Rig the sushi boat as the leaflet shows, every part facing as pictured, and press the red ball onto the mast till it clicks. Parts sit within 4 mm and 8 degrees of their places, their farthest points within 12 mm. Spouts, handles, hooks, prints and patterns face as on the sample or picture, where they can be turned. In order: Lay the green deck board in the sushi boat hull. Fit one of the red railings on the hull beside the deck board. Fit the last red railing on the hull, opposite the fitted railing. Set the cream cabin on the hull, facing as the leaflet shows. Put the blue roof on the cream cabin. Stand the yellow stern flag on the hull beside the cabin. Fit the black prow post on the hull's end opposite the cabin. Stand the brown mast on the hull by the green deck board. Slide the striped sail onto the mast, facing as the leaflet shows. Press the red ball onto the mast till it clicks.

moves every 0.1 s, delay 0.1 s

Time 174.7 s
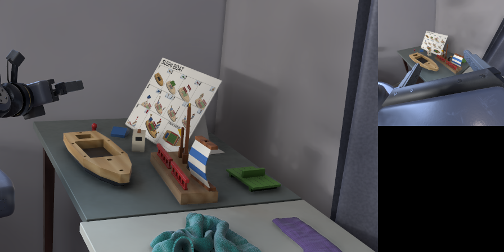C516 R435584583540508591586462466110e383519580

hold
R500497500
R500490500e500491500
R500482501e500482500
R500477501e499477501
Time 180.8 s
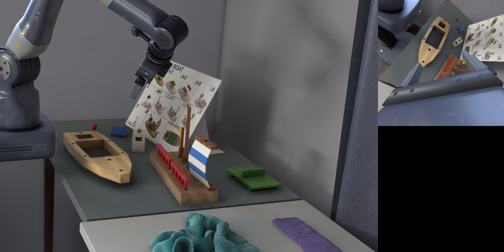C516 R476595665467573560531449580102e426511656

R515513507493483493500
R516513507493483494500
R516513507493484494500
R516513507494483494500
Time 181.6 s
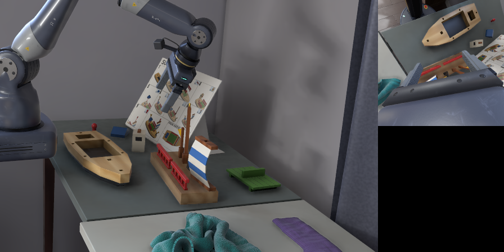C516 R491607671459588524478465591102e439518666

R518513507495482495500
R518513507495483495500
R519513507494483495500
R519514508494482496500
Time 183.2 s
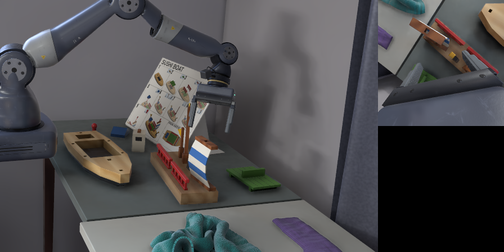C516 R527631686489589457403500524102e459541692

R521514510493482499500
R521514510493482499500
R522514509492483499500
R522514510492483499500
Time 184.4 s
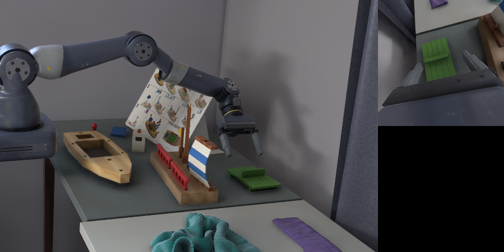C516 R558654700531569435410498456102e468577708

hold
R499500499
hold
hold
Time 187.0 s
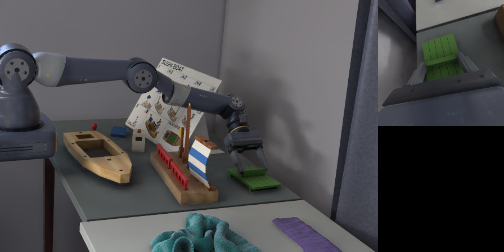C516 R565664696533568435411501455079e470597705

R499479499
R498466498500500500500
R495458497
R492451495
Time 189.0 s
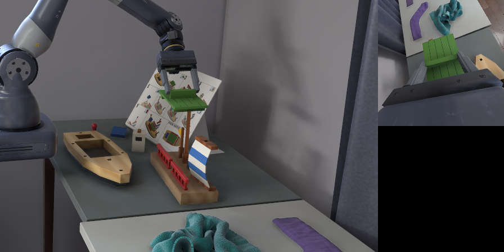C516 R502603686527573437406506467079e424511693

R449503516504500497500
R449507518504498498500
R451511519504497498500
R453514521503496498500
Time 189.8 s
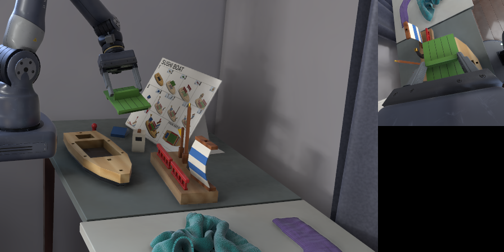C516 R460612702536576447409516461079e402503693

R466537521497495502500
R471542518495497502500
R477545515494499503500
R483547510492500503500
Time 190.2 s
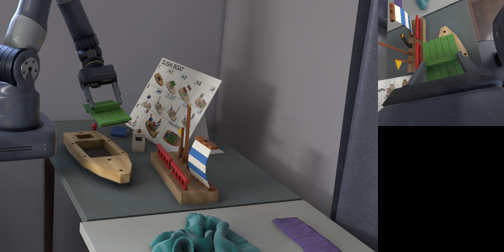C516 R445627711539574445412511454079e404509709

R489545506492501503500
R494536502494501503500
R497528500496500502500
R499515499
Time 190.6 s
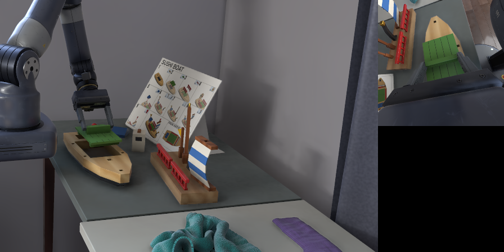C516 R440646715535569437411502454079e410524731

hold
hold
hold
hold
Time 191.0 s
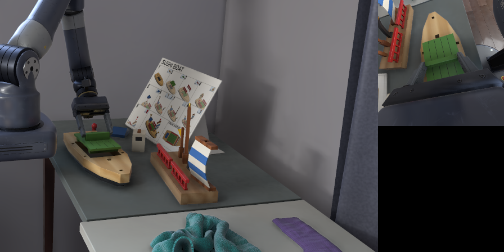C516 R440650715534569436412501453079e411528734

hold
R501499499
hold
R501499499
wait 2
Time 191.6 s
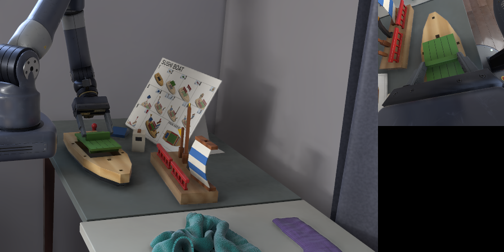C516 R440650715534569436412501453079e412528734

hold
R500501499
R500503500
R501504500
R501504500
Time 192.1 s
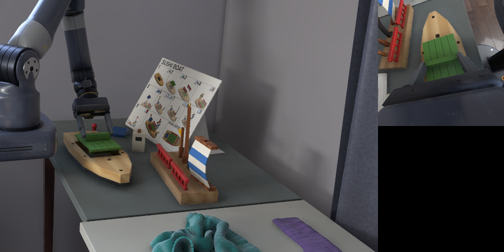C516 R440651715534569436412501453079e412528734

R500504499
R499505499
R500505499
R500505499
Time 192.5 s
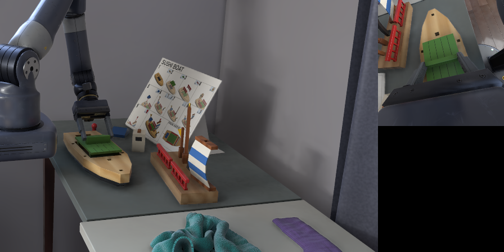C516 R440653715535569436412501453079e413530736

R500505499
R500504499
R500504499
R500505499
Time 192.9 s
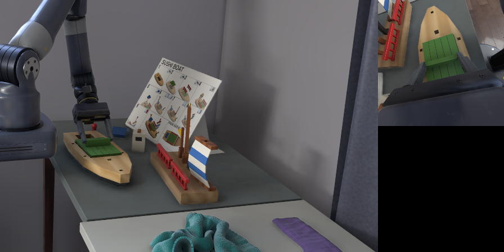C516 R440656715535569436412501453079e413532738

R500505499
R500504499
R500504499
R500505499
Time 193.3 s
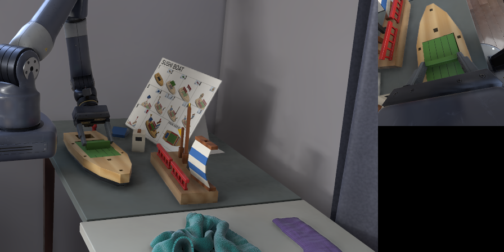C516 R440658715534569436412501453079e414534739

R500504499
hold
R500500500500500500500
hold
R500500499
R500500499500500500513
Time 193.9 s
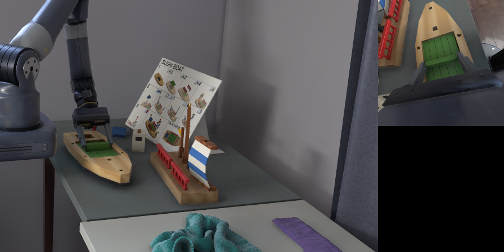C516 R440659715534569436412501453079e415536740

hold
hold
hold
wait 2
R497489504
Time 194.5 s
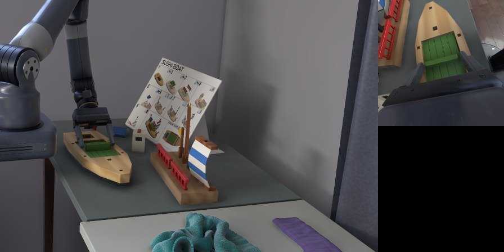C516 R440659715534568436412501453092e415536740

R495479509
R496476509
R502480508500500500460
R514484504500501500460
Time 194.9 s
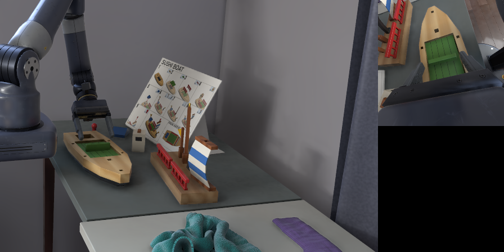C516 R439652718534569436412501453092e411530737

R526487501500503500460
R538490497500504500460
R546493495500504500466
R551495493500505500500
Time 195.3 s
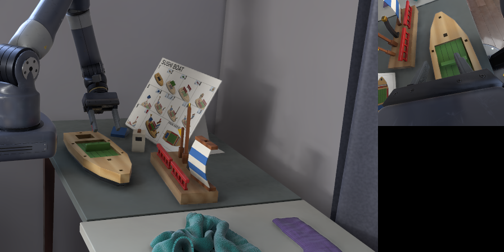C516 R449647719532569435410500456061e416527731

R552497492500505500500
R553500491500504499500
R553501490500504499500
R549504489500504500500
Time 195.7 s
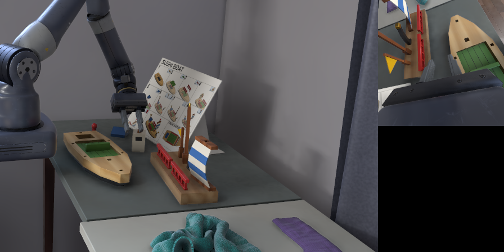C516 R472645716527569432407500463036e430531725

R544507488500504500500
R533510488500503499500
R522511490
R509507494
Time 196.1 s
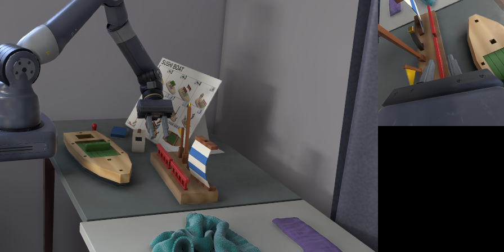C516 R491648711522568431405500469036e442538721

R502502498
hold
hold
R499499499
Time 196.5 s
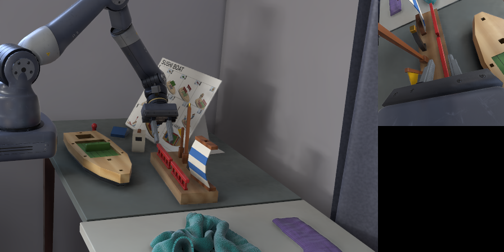C516 R493650710523568431405501469036e444540721

hold
R499499499
R498499499
hold
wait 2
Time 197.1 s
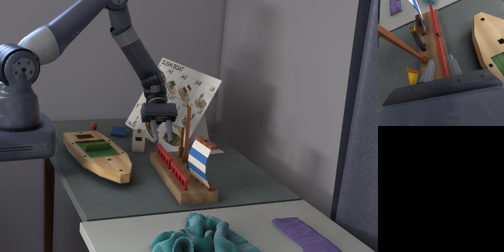C516 R493650710523568431405501469036e443539721

R501506495
R502512492
R502515490
R502515491
R502514491
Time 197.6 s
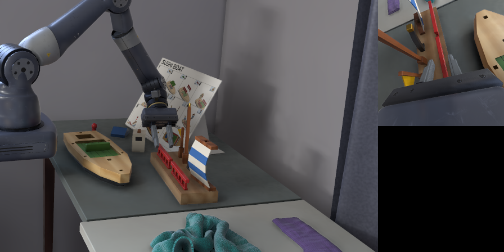C516 R494654707523568431405501469036e446542721

R502512492501500500464
R501507495
R500503497
hold
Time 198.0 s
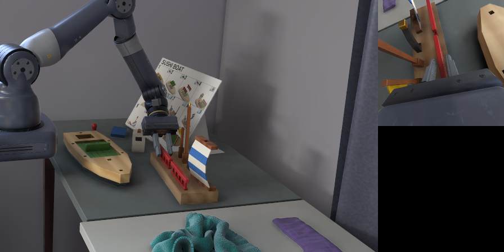C516 R495659704523569431405501469022e448545720

hold
hold
R499492500
R499484500
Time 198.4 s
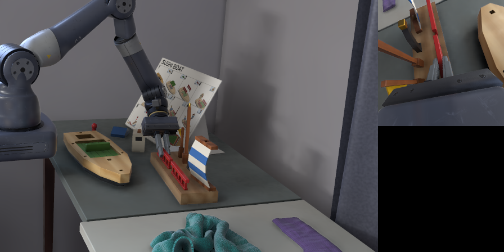C516 R495660704523569431405501469011e449545720

R497478500
R494477501
R486478504499499500500
R476481508500497500500
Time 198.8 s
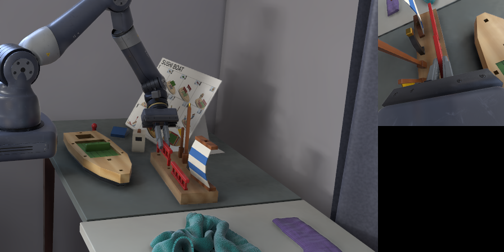C516 R494652705523569431405501469011e445539719

R466484512500495500500
R460486514500495500500
R457489516500495500500
R455492516500495500500
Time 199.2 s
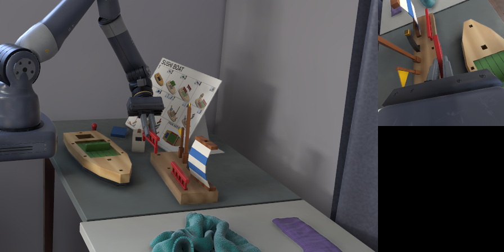C516 R480645710528569433407501463011e434531721

R456496516500495500500
R459499514500495501500
R468504511500496501500
R476508508500497500500
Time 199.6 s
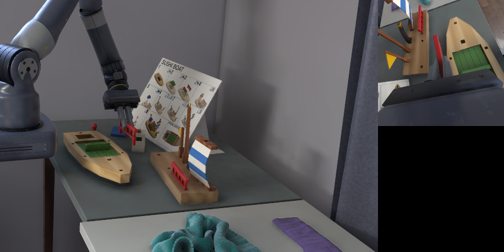C516 R462643717533569435410501456011e422526726

R486513504
R494514501
R498509500
hold
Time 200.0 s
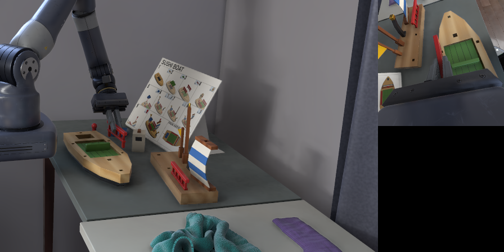C516 R455648720535568436412501453011e419529731

R500500499
hold
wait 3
R501500499
hold
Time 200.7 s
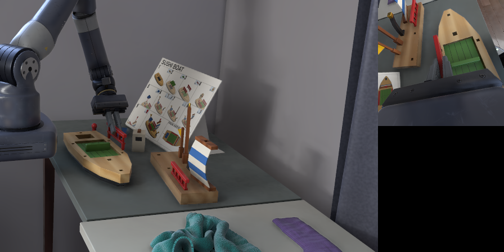C516 R455649720535569436412501453011e419530732

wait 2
R500500499
R500503499
R499505499501500500500
R499505499
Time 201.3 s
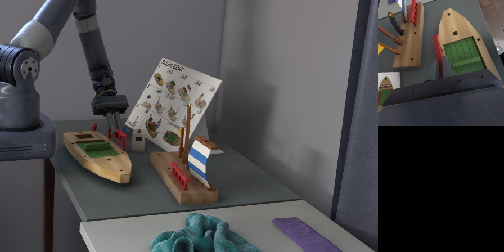C516 R455649720535569436412501453011e420530732

R500505499
R500505499
R500505499
R500505498
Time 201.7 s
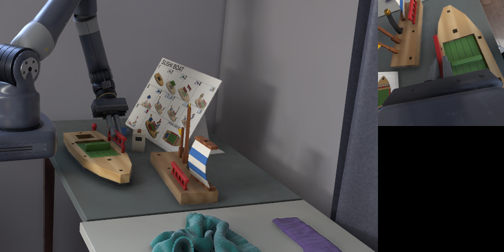C516 R455652720534569436412501453011e420532733

R500506499
R501506499
R501506499
R500505498
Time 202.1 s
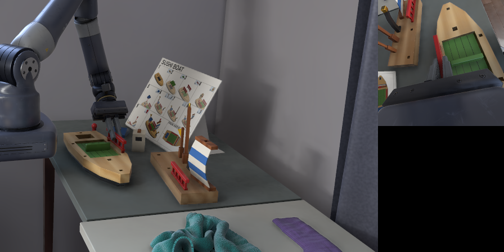C516 R455654721534569436412501453011e421534735

R500505498500499500500
R501505498
R501505498
R501506498
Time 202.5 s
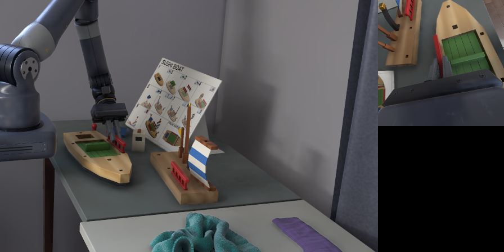C516 R455656720535569436412501453011e422535736

R501508497
R502510497
R501500499
hold
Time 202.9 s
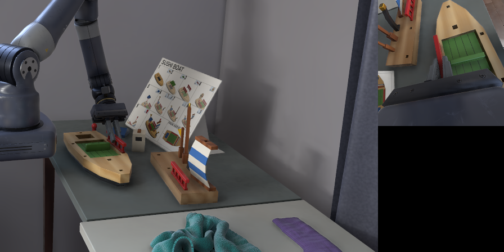C516 R455656720535569436412501453011e422535736

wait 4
R500500499501500500515
hold
hold
R500500498
hold
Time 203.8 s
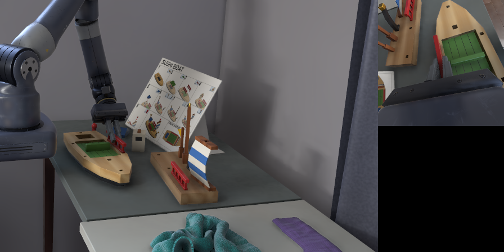C516 R455656720535569436412501453011e422535736

hold
hold
R500499499
hold
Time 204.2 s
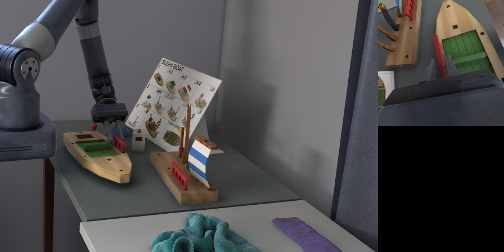C516 R455656720535569437412501453026e422535736

hold
hold
R497489504
R495479509
R496477508
